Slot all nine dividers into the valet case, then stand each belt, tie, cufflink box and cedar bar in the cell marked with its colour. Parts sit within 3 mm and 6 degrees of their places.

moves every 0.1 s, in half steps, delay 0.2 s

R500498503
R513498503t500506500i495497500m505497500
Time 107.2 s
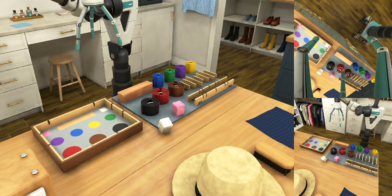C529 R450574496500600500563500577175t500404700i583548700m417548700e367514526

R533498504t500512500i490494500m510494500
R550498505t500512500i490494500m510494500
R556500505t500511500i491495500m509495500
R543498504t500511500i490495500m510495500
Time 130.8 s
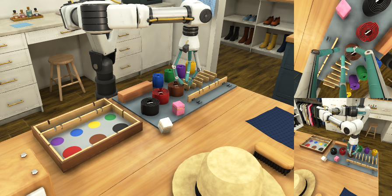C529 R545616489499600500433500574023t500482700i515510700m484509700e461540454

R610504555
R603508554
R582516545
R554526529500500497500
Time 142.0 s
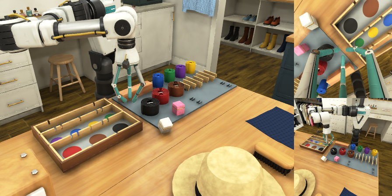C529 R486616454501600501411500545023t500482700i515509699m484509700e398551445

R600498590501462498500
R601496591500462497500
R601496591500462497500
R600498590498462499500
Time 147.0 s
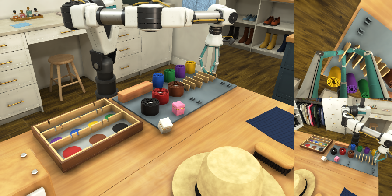C529 R581628539500600500426500433010t500498697i512510700m488510700e503550495

hold
hold
hold
R499476504
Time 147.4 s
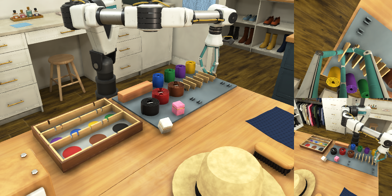C529 R581628539500600500426500433009t500496697i512508700m488508699e503550495

R496454502
R484430492
R465424476e472452464
R439436455e453456435
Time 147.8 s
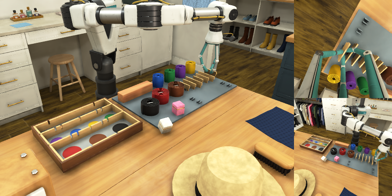C529 R580623539500600500426500433009t500496697i512508700m488508700e503548495

R416458436499500502500
R403480425
R400490423499500504500
R399494424
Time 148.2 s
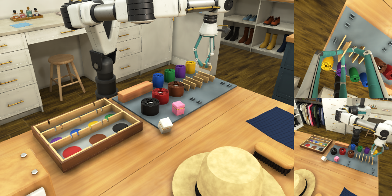C529 R569614529500600499426499433009t500496697i512508700m488508700e495540484

R398496426496500505500
R399498424
R399498424496500505500
R399498424
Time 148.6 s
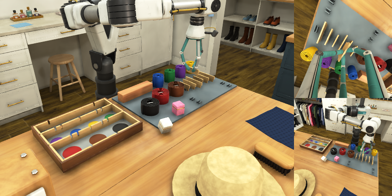C529 R551613515499600498426498433009t500496697i512508700m488508700e480539468

R399498424499500504500
R399498424499500504500
R399498424
R399498424496500505500e388500460
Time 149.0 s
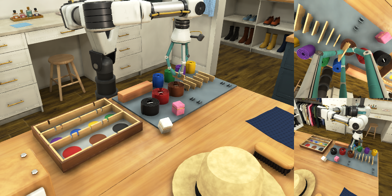C529 R535613502498600497426496433009t500496697i512508700m488508700e463539455

R399496424
R400496426496500505500
R399498424
R400498423
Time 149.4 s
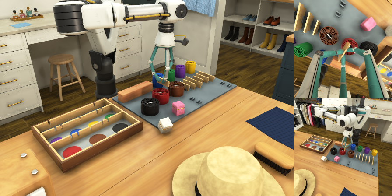C529 R515613486496600496426494433009t500496697i512508700m488508700e442540447

R400498423497500503500
R399498424496500505500
R399498424
R400498426
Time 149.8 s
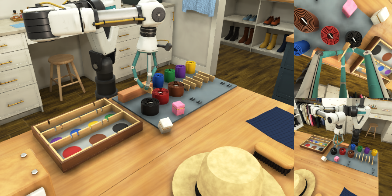C529 R497613471494600495426492433009t500496697i512508700m488508700e421543443

R400496426497500503500
R399496424496500505500
R399498424
R400498423
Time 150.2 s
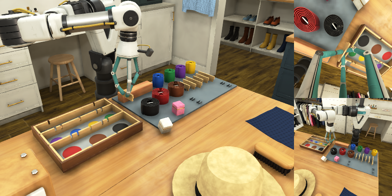C529 R479613456493600493426490433009t500496697i512508700m488508700e399548445

R399498424497500503500
R399496424496500505500
R399498424
R400498423496500505500
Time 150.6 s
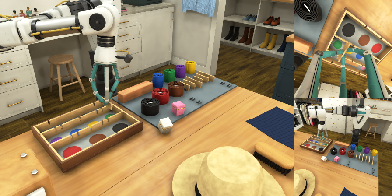C529 R460613442491599492426489433009t500496697i512508700m488508700e381552450

R400500426
R404504428
R413510433
R434522451
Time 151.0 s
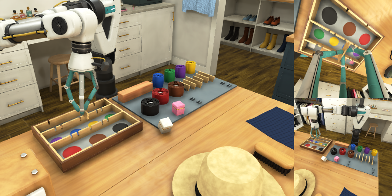C529 R443613427490599491427486434009t500496697i512508700m488508700e367556457

R459528471
R482522488
hold
R500500503499500502500
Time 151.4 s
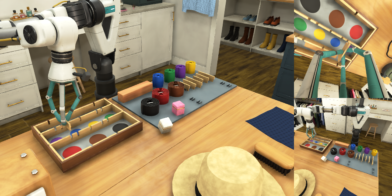C529 R431617418489599491427486434009t500496697i512508700m488508700e360558462

hold
Re500522500
hold
hold
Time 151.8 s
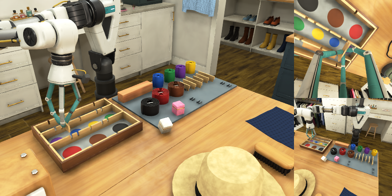C529 R431618418489599491427485434009t500496697i512508700m488508700e359558462

Re499522502
hold
hold
R500496503
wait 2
R502500504497502503500
R503504505498502509500
R506508505498502512500
R507508504501500511500
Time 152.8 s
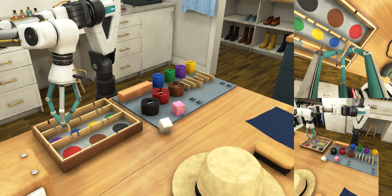C529 R431618418488599490426484434009t500496697i512508700m488508700e360558462

R503508503505500509500
R502508501506500508500
R502508501508500506500
R500510503
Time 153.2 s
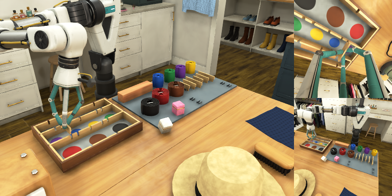C529 R432620418481598492427480434009t500496697i512508700m488508700e363557459

R499510504
R499510504
R500510503
R503506500
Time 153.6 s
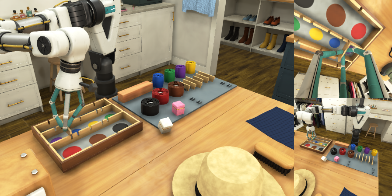C529 R432623418479597494428480434009t500496697i512508700m488508700e366557458

R502504501497500497500
R499504504491500492500
R495506509486500489500
R495508509488500490500
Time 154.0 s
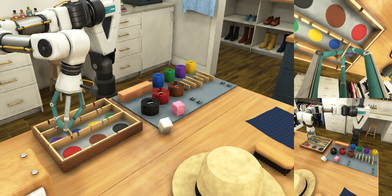C529 R432624418479598493428480434009t500496697i512508700m488508700e366557458

R496510507
R499510504
R499510504
R499510504t500513496i499498499m501498500
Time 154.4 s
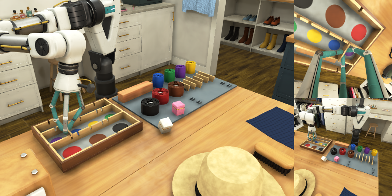C529 R432626418484598487427480435009t500496697i512508700m488508700e361558461

R499508504t500514496m502497500
Rt500515495i499496498m502495499
Rt500516494i498490497m503489498
Rt500518492i497485496m503485497
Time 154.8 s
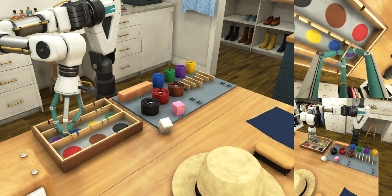C529 R432628419484598487427480435010t500499697i512511700m488511700e360558461

Rt500519491i496482496m504482496
hold
Rt500503499i499497500m500497499
Rt500501500i500499500m500499500
R499498502t500499500i501501500m499501500
R499496502i502500500m499500500
Rt500499500i502501500m498501500
R500494503t500498500i503501500m497501500
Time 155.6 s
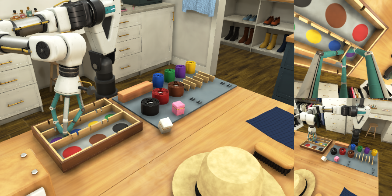C529 R432628419484598487427480435013t500497698i513512700m488512700e360558461

R500486503t500490501i506502500m494501500
R503468505t500487501i505500499m496499499
R514450514t500490501i502498499m499497499
R540440536i499497500m502497500
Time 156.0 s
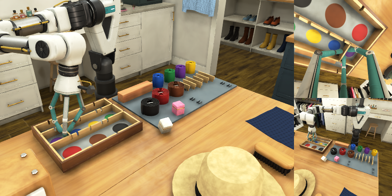C529 R432627418484598487427480435023t500490698i518514700m483513700e360558461

R568444556501500498500i497497501m502497500
R591458572503500497500
R600474580t500499501i498498500
R603486585503500497500
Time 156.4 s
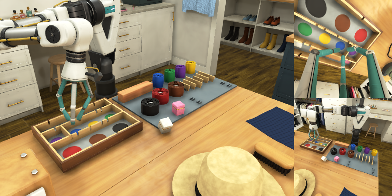C529 R440618425485598488427481435024t500483699i517511700m484510700e364557459

R605494586503500497500
R605496586504500495500e584486461
R605498586504500495500e590482463
R605498586504500495500e594480468
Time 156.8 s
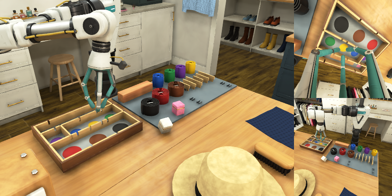C529 R456616438487598489426483435024t500482700i516509700m484509700e378554451

R605498586504500495500
R605496586504500495500
R605496586504500495500
R603498585504500495500
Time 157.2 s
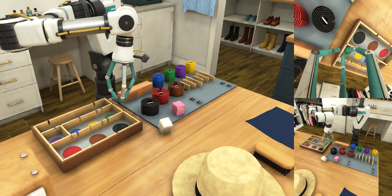C529 R478616455489599491426486434024t500482700i516509700m484509700e397551445

R605498586504500495500
R603498585504500495500e612490502
R605498586e613490508
R605498586504500495500e612494515
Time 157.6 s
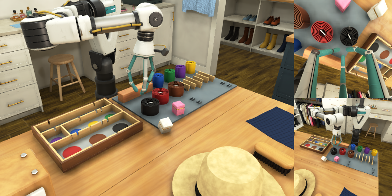C529 R497616471491599493426489434024t500482700i516509700m484509700e419549443

R605498586e614498522
R603498585502500494500e609498528
R603498585502500494500e609498535
R603498585502500494500e608498542
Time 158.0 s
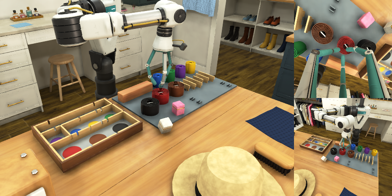C529 R516616486493600495426491434024t500482700i516509700m484509700e441547446

R605498586504500495500
R605498586
R605498586502500494500
R603498585502500494500
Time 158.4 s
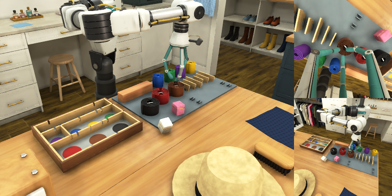C529 R535616501495600497425494434024t500482700i516509700m484509700e462547454

R603498585502498494500
R605500584502500494500
R603502585502500494500
R599506581
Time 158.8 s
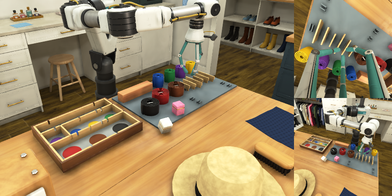C529 R552616515497600498425497434024t500482700i516509700m484509700e480547466

R588512573501500496500
R565524553
R537530533
R516522516
